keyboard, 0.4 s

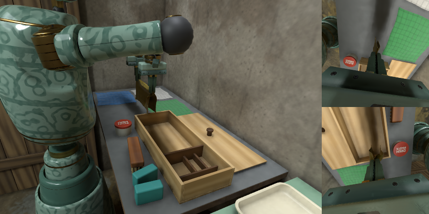R -31 249 776, 0 100 1, -92 0 -39, 3. L -115 248 967, 0 100 -1, 92 0 40, 3. Base. Camera 1263, 1 39 92, 100 -3 0

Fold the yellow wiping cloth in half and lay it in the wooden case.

R> d15 s36 z3 L> d15 s35 z3
